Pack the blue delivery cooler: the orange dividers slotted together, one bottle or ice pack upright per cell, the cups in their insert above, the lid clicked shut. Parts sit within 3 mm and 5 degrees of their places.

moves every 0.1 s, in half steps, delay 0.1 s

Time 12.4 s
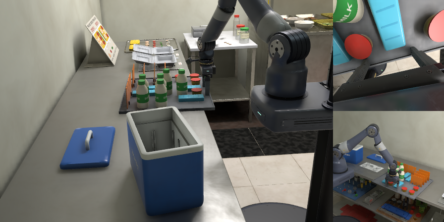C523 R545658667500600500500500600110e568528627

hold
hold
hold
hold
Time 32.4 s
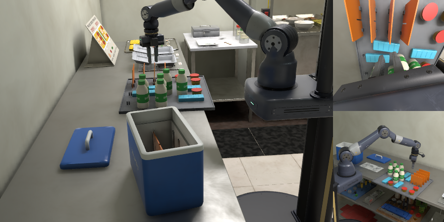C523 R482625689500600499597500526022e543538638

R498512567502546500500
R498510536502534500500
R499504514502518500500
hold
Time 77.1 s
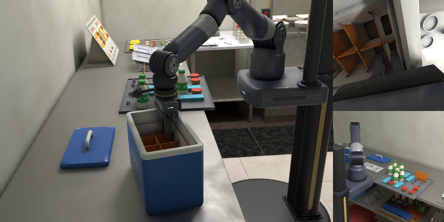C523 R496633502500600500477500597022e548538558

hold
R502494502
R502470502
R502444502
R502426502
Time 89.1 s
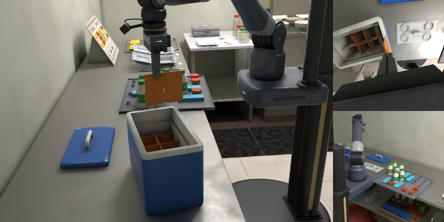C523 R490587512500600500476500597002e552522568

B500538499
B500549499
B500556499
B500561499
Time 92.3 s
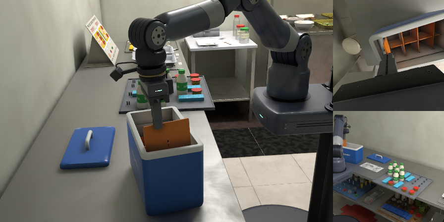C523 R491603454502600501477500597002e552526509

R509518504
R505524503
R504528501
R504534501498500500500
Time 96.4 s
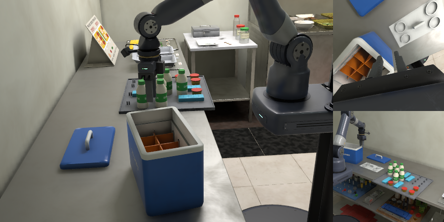C523 R484609525500600499524501597032e554507545

R489506610502516500500
R491508609500516500500
R491508609500516500500
R489508610502518500500
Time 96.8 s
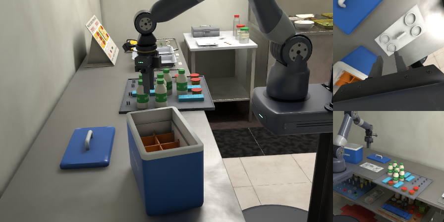C523 R482611548501600499535500594032e552507555

R489508608502518500500
R489508608500516500500
R489508610500516500500
R489508610502516500500
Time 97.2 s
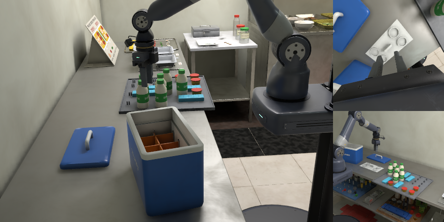C523 R479613572501600499547500588032e549509565

R489508608502518500500
R491508609500518500500
R491508609500518500500
R489510608502518500500
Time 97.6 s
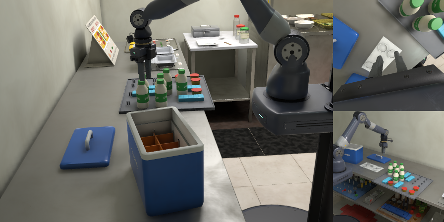C523 R476615595501600499558500581032e546515576

R490510606502518500500
R490510606502518500500
R491510609500518500500
R489512608500520500500
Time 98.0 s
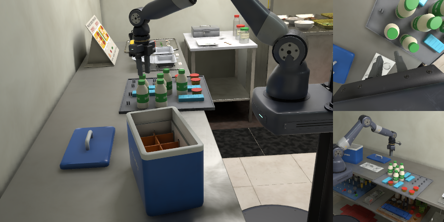C523 R474617618501600500569500573032e542523588

R490514606502520500500
R491514600502520500500
R493514580502520502500
R495512552502518502500
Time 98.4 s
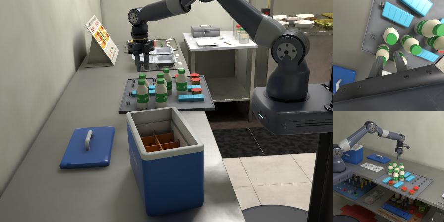C523 R471620641501600500579499561032e539536600

R499506524502510500500
hold
hold
R502498498500500500500
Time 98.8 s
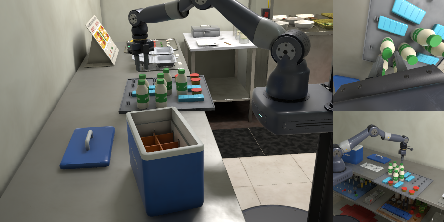C523 R471622646501600500583499556032e538538601

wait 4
R503498497
R501498494
hold
hold
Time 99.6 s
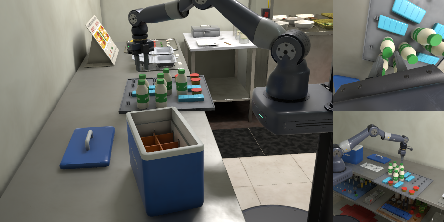C523 R471622645501600500583499556032e538538601

hold
R500516498500500502512
R501534496
R500540498
R500534498
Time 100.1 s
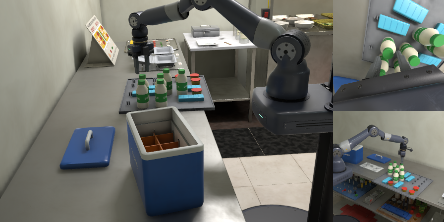C523 R470627645500600500583500556044e537540602

R502520498
R502506498
hold
hold
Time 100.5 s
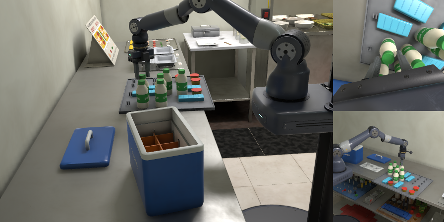C523 R470631645500600500583500556044e537541602

R502498498500500500483
hold
hold
hold
R502494500
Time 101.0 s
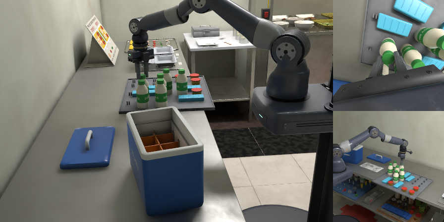C523 R470631645500600500583500556030e537541602

R502468500500498500496
R502436498500496500500
R503408495500494500500
R502392492500492500500
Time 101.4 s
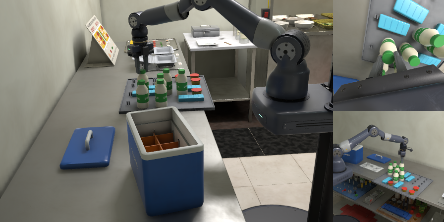C523 R470619645501600500581500558030e539537601

R501388486500490500500
R503390476500486500500
R506404452500484500500
R506422432502482502500
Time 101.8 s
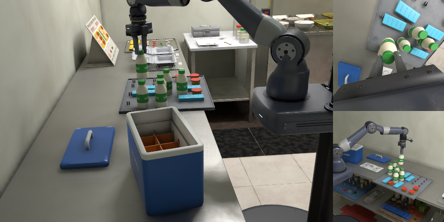C523 R471597639501600500575500566030e542528596

R509452410500480500500
R510474396500480500500
R509488390500480500500
R510488388500480500500
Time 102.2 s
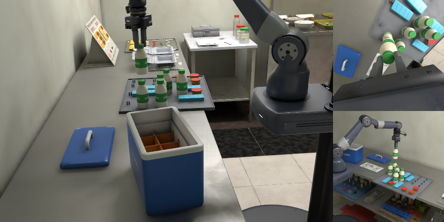C523 R472590618500600500565500576030e548515584

R510488388498480500500
R509488391498480500500
R511488390500478500500
R511488392500478500500
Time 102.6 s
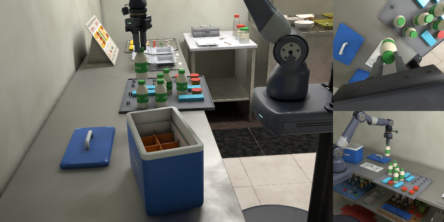C523 R474588594500600500552500585030e553508572

R509488390500480500500
R509488391498480500500
R509488390498480500500
R509488390500480500500
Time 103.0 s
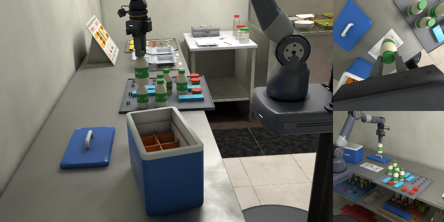C523 R475586570501600500538500592030e556504562

R509488391500478502500
R511486392498478502500
R511488392498480500500
R509488390500480500500
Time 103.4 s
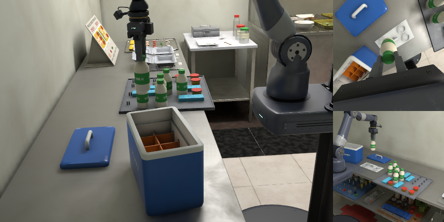C523 R477584547500600500523500597030e558503553

R509488391500480500500
R511488392500480500500
R511488392498480500500
R511488392498478500500
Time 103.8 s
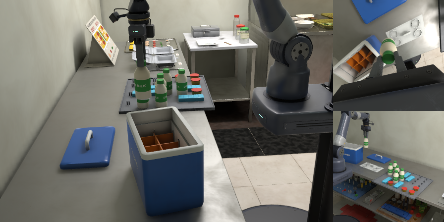C523 R479582522500600500508500600030e558504544

R509488393500478500500
R509490393500480500500
R510494398498478500500
R510496406498474502500
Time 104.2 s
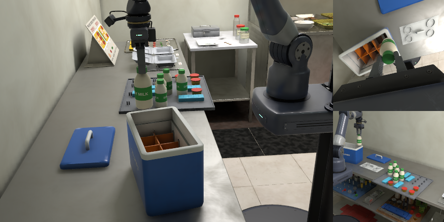C523 R480581499501600500491500600030e556508534

R508504436500476502500
R504510470500480500500
R502506492498488500500
hold
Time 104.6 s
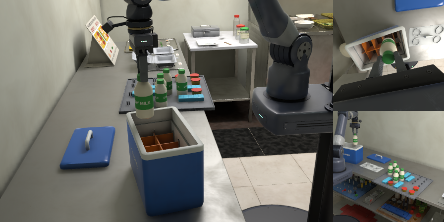C523 R481582490500600500477500597030e554511530

hold
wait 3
R503496507
hold
R503498507
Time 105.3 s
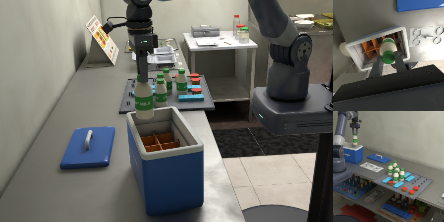C523 R481582490500600500477500597030e555510530

hold
hold
R503524505
R503556505
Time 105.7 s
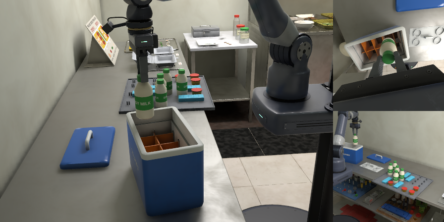C523 R481583490500600500477500597030e555510530

R503578505
R503584503
R502586502
R502588502
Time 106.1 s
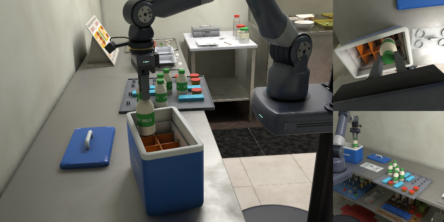C523 R481600491500600500477500597030e551514528

R502590502
R502584502
R503570503
R503554503
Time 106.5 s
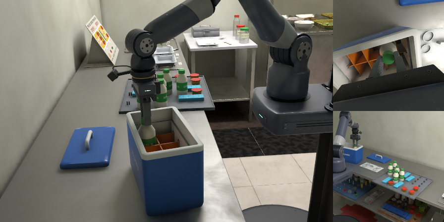C523 R481620491500600500477500597030e546520525

R504538501
R502528500
R502514502
hold
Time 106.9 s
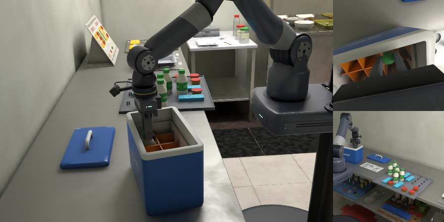C523 R481628491500600500477500597030e544523524

hold
R502496502
hold
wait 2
R502498500500500500514
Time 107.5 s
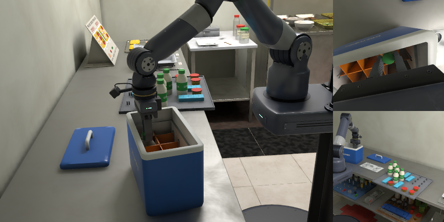C523 R481628491500600500477500597030e544523524

hold
hold
hold
R502488502
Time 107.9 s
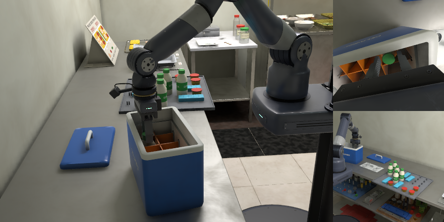C523 R481628490500600500477500597044e544523524

R501464504
R501440504
R503428505
R503428517500504500500
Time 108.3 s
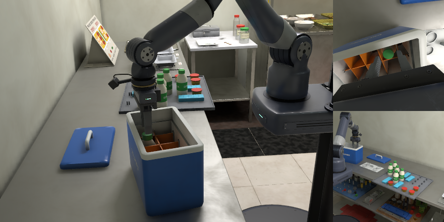C523 R481618491500600500477500597044e547518526

R497440551500514500500
R494458585500524500500
R492478603500526500500
R493492611500524500500
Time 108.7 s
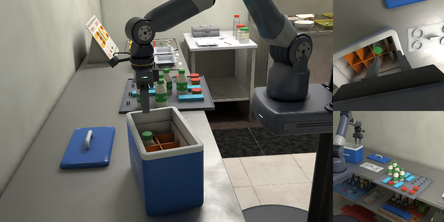C523 R480608506500600500491500600044e550512535

R492500613500524500500
R492502613500522500500
R492504613502522500500
R492506613502520500500
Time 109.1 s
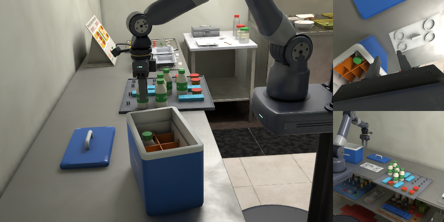C523 R478609530500600500508500600044e550509546

R492508613500520500500
R492508613500520500500
R492510613502520500500
R492510613502520500500
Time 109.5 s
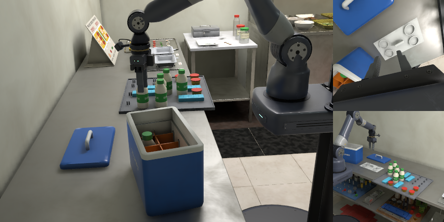C523 R476611555500600500523500597044e549509556

R491510610500520500500
R492510613500522500500
R492512613502522500500
R493512611502520500500
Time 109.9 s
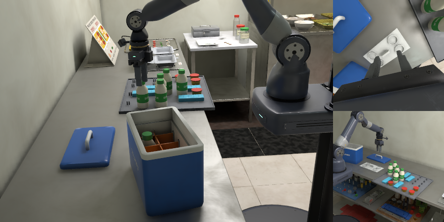C523 R474614579500600500539500592044e546512567

R493512609500520500500
R493512611500522500500
R493514611502522500500
R493514611502522500500
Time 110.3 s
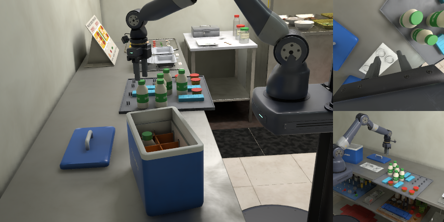C523 R472617602500600500553500585044e543518579

R493516609500524500500
R493518599500524500500
R496518575502522500500
R498514547502516500500
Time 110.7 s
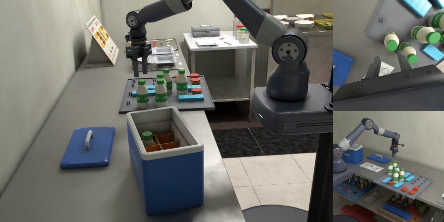C523 R470621623501600500566500575044e539527590

R500506520
hold
hold
R502498498
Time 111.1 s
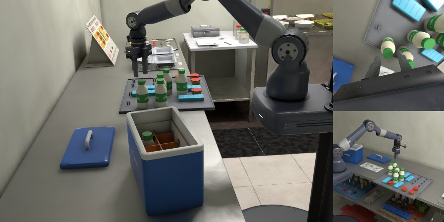C523 R470622626501600500569500573044e539529591

hold
R502498498
R501498496
hold
R503498497
hold
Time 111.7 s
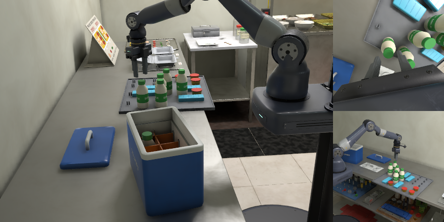C523 R470622625501600500569500573044e539529591

hold
R505518497500502500500
R505538495
R505542495
